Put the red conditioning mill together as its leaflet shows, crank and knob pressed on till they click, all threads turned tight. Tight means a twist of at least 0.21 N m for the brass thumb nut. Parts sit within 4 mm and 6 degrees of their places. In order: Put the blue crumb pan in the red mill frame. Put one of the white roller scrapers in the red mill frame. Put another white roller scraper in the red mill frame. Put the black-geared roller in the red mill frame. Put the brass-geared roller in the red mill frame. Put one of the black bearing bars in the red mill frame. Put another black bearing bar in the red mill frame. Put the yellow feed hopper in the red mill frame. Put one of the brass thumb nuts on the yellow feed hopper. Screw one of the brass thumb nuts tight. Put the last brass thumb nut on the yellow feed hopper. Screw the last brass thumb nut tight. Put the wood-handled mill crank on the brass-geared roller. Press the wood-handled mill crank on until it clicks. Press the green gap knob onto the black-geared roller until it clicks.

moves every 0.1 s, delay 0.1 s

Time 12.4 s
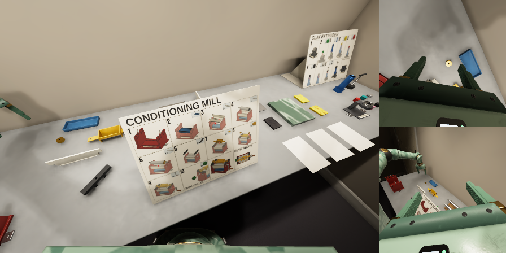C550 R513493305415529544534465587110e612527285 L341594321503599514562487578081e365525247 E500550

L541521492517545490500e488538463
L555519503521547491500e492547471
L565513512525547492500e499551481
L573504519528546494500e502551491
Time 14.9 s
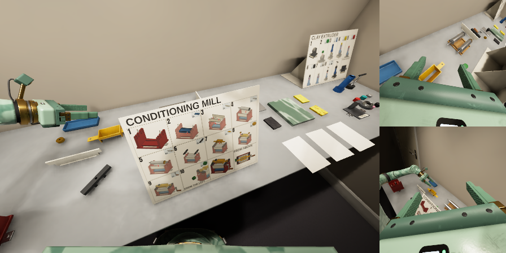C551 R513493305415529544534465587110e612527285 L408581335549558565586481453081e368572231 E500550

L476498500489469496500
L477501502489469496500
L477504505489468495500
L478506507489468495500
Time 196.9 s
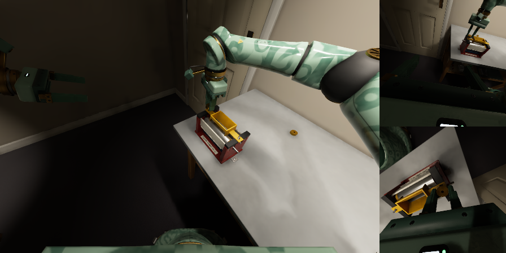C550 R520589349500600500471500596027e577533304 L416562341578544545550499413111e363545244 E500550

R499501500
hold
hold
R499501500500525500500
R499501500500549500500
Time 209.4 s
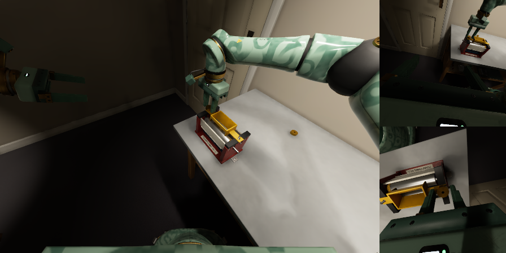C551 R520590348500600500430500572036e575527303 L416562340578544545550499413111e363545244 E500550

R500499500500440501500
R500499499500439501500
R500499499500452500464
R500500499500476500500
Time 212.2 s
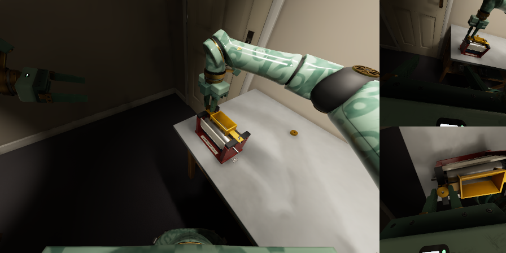C551 R520590349500600501536500407028e577540304 L416562341578544545550499413111e363545244 E500550

R499499498500560500500
R499499499500560500500
R499499499500560500500e497514500
R499499499500560500500
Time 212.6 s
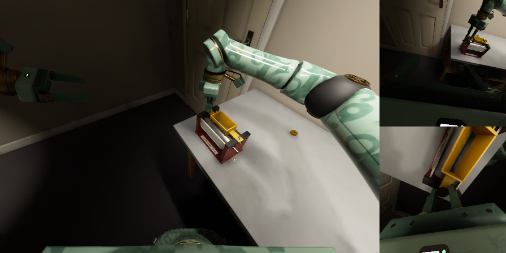C551 R520590349500600500451500413028e576545304 L416562341578544545550499413111e363545244 E500550

R499499499500547500500
R499499499500523500500
R499499499500506500500
hold
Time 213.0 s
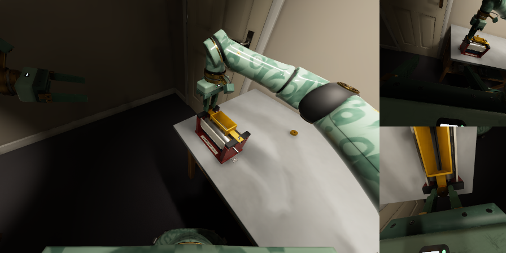C551 R520590349500600500419500441028e575547304 L416562340578544545550499413111e363545244 E500550

hold
R499499499500500500510
R499499499500500500508
hold
hold
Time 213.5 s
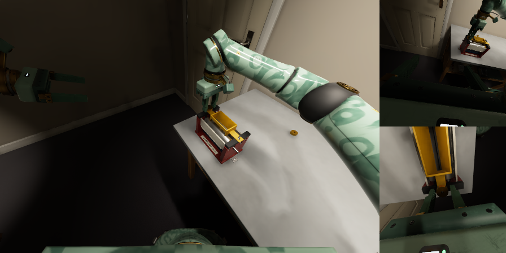C551 R520590348500600500419500441036e575547304 L416562341578544545550499413111e363545244 E500550

R501500500500487500500
R501500500500463501500
R500499500500446501500
R500499499500440501500
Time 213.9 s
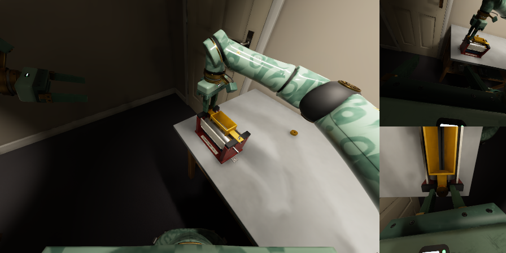C551 R520590349500600500444500417036e576545304 L416562340578544545550499413111e363545244 E500550

R501499499500439500500
R501499500500440500500
R500499500500440501500
R500499499500440501500
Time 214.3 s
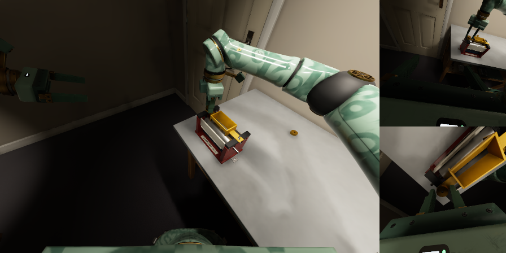C551 R520590349500600500528500404036e576540304 L416562340578544545550499413111e363545244 E500550

R500499499500439501500e501493500
R500499500500440501500
R500499500500440500500
R500499500500440500500
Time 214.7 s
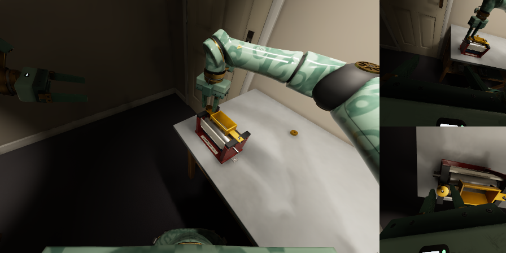C551 R520590349500600500592500461036e577536304 L416562340578544545550499413111e363545244 E500550

R500499499500439501500
R501499499500439501500
R501499500500439501500
R500500500500440501500
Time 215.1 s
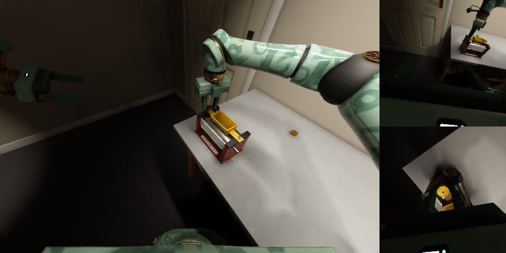C551 R520589348500600500588500547036e576532303 L416562340578544545550499413111e363545244 E500550

R500499500500440501500
R500499499500440500500
R500499499500439500500
R500500499500439501500
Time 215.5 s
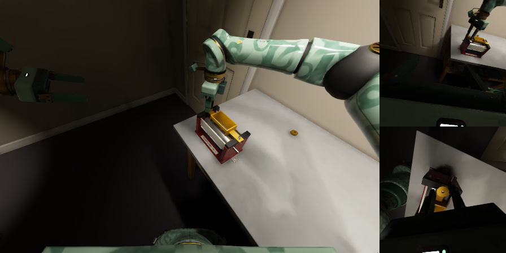C551 R520589348500600500520500598036e576528303 L416562340578544545550499413111e363545244 E500550

R500499500500440501500e500499500
R501499500500440500500
R500500499500439500500
R500499499499439500500
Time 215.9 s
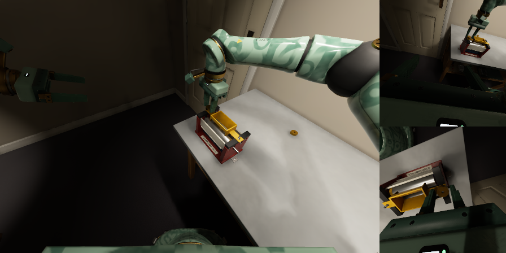C551 R520590349500600500436500577036e576527303 L416562340578544545550499413111e363545244 E500550

R500499499499440500500
R500499500500440501500
R500499500500453501464
R501500500500476500500
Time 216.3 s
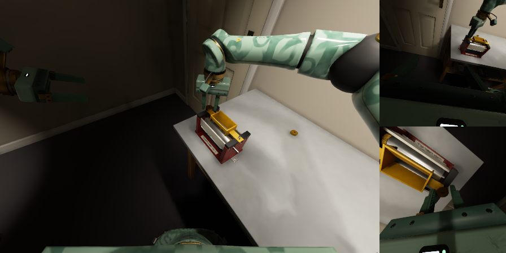C551 R520589349499600500400499501036e575525303 L416562340578544545550499413111e363545244 E500550

R500500499
hold
R500500499500513500500
R500500499500537500500
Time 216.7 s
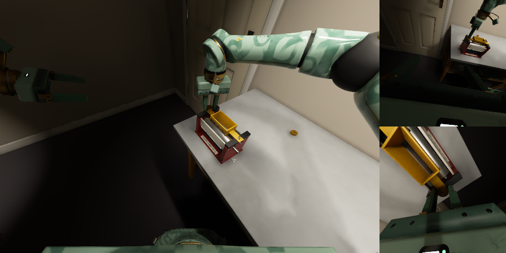C551 R520590349500600500400500491028e575525303 L416562340578544545550499413111e363545244 E500550

R500500499500554499500
R500500499500560499500
R500500499500561499500
R500500499500561500500
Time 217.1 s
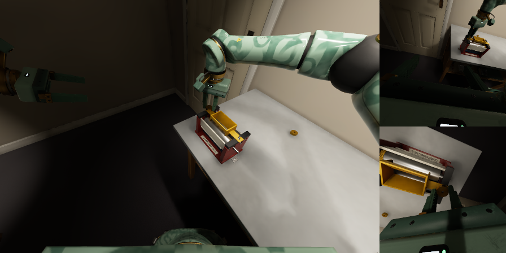C551 R520590349500600500422500563028e575526303 L416562340578544545550499413111e363545244 E500550

R500500499500560500500
R500500499500560500500
R500500499500561500500e502510501
R500500499500561499500
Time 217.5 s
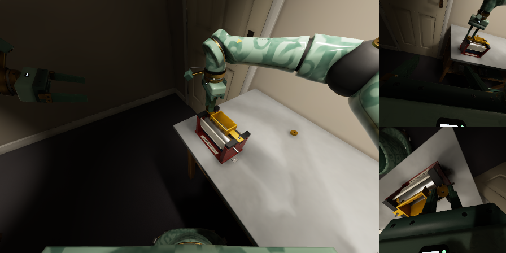C551 R520590349500600500499500600028e576529303 L416562340578544545550499413111e363545244 E500550

R500500499500560499500
R500500499500560500500
R500500499500561500500
R500499499500561499500
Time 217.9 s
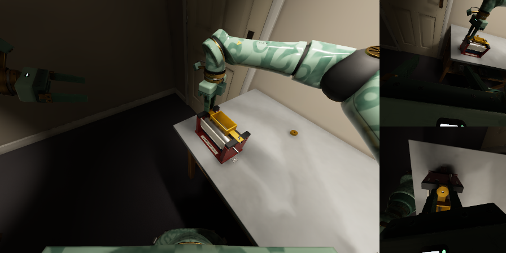C551 R520590349500600500577500564028e576532303 L416562340578544545550499413111e363545244 E500550

R500499499500561499500
R500499499500560499500
R500499498500560499500
R500499498500561499500e500512501
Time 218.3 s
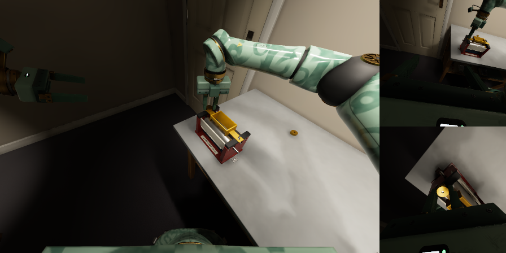C551 R520590349499600500598501481028e577535304 L416562340578544545550499413111e363545244 E500550

R500499498500561499500
R499499499500561499500
R499499499500560499500
R499499499500560500500
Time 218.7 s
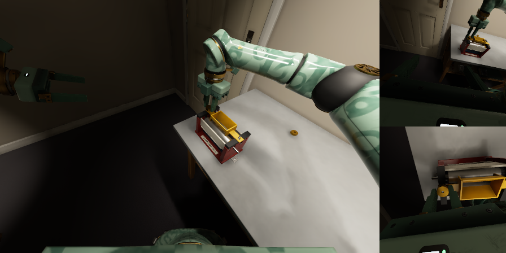C551 R520589349500600501547501412028e577540304 L416562340578544545550499413111e363545244 E500550

R499499499500560500500
R499499499500561500500
R499499499500561500500
R499499499500561500500
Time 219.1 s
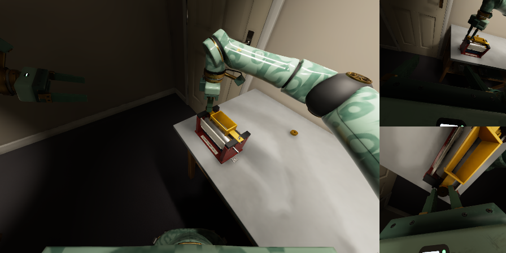C551 R520590349500600500461500408028e576544304 L416562340578544545550499413111e363545244 E500550

R499499499500547500500
R499499499500523500500
R499499499500506500500
hold
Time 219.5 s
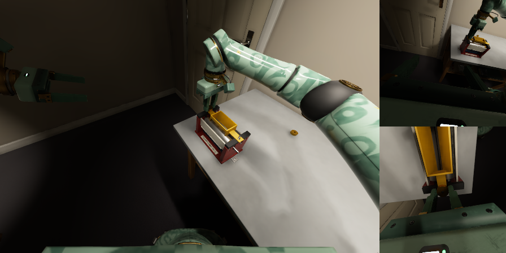C551 R520590349500600500419500441028e575546304 L416562340578544545550499413111e363545244 E500550

hold
R499499499500500500510
R499499499500500500508
hold
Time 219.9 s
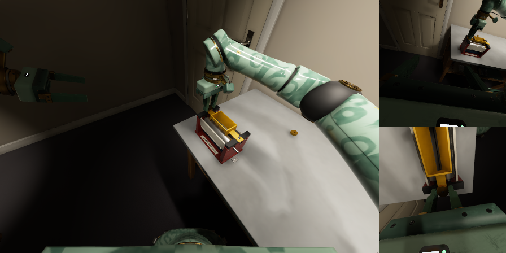C551 R520589348500600500419500442036e575546304 L416562340578544545550499413111e363545244 E500550

hold
R501500500500486500500
R501500500500463501500
R500499499500447501500
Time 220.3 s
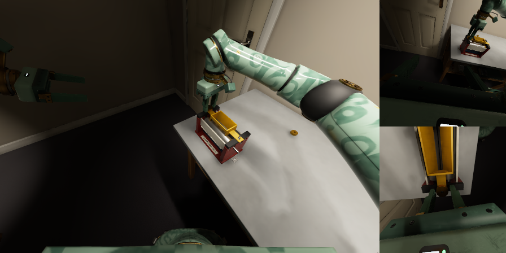C551 R520590349500600500435500424036e576545304 L416562340578544545550499413111e363545244 E500550

R500499499500441501500
R501499500500440500500e501492500
R501499500500441500500
R500499499500441501500
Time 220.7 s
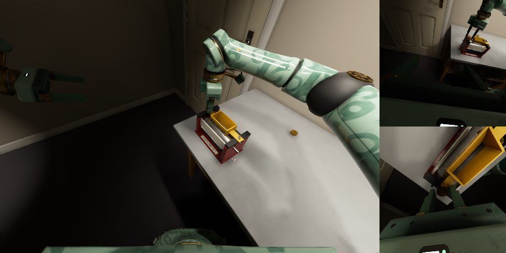C551 R520589348500600500516500401036e576541304 L416562340578544545550499413111e363545244 E500550

R500499500500440501500
R501499500500440501500
R500500499500440501500
R500499499500441501500
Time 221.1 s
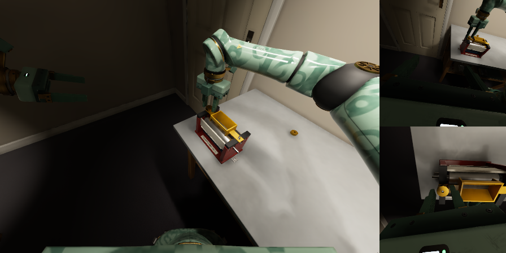C551 R520590348500600500586500449036e577536304 L416562340578544545550499413111e363545244 E500550

R500499500500441500500
R500499500500441500500
R500499499500441501500
R500499499500440501500
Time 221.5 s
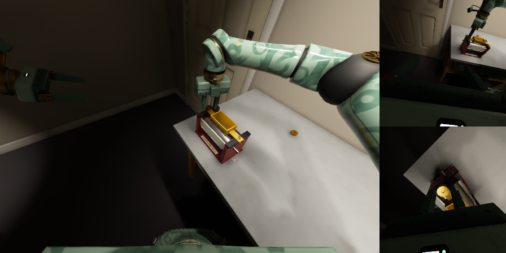C551 R520589348500600500594500533036e576532303 L416562340578544545550499413111e363545244 E500550

R501499500500440501500
R500499500500440501500
R500500499500441501500
R500500499500441500500
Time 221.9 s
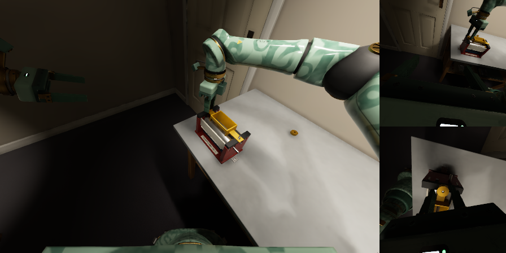C551 R520590348500600500535500594036e576529303 L416562340578544545550499413111e363545244 E500550

R500499499500440500500e500497499
R500499500500440501500
R501499500499440501500
R501499500499441500500
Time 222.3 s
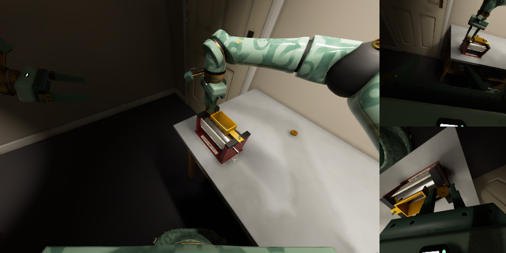C551 R520590349499600500451500587036e576528303 L416562340578544545550499413111e363545244 E500550

R500499500500441500500
R499500499500453500464
R500500499500476500500
hold
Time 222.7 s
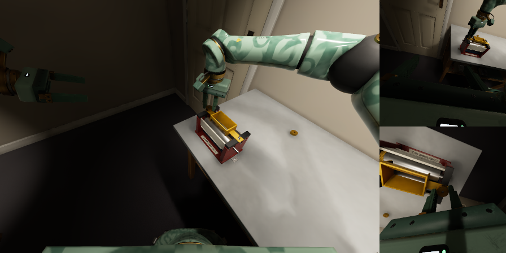C551 R520590349500600500409500540028e575526303 L416562340578544545550499413111e363545244 E500550

hold
R500499499500513500500
R500499499500535500500
R500499499500551500500
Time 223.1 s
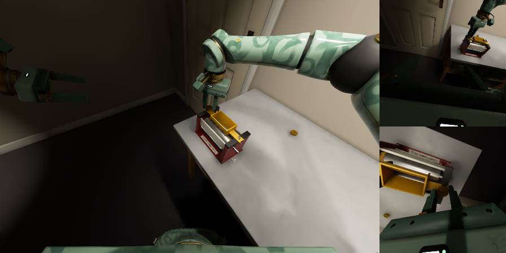C551 R520590349500600500420500560028e575526303 L416562340578544545550499413111e363545244 E500550

R500499499500557500500
R500499499500558500500
R500499499500558499500
R500499499500557499500
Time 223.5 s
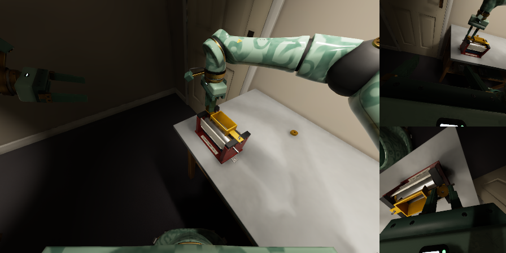C551 R520590349500600500491500600028e576528303 L416562340578544545550499413111e363545244 E500550

R500499499500557499500e501509501
R500499499500557500500
R500499499501558500500
R500499499501558499500
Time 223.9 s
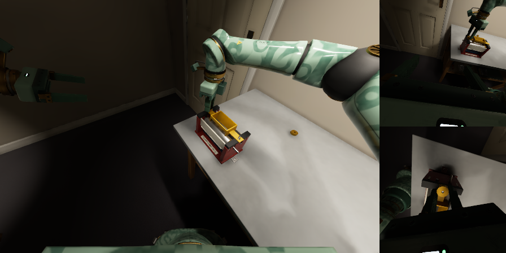C551 R520590349499600500568500574028e576531303 L416562340578544545550499413111e363545244 E500550

R500499499500558499500
R500499499500557499500
R500499499500557499500
R500499499500557499500
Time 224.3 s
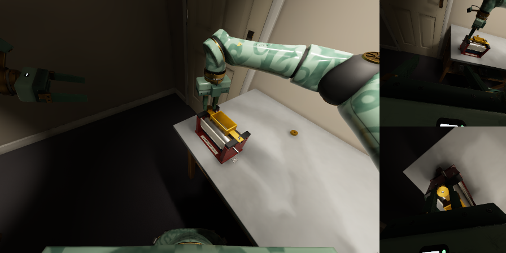C551 R520590349499600500600501499028e577534303 L416562340578544545550499413111e363545244 E500550

R500499498500558499500
R500499498500558499500
R500499498500558499500
R499499499500557499500e498512500
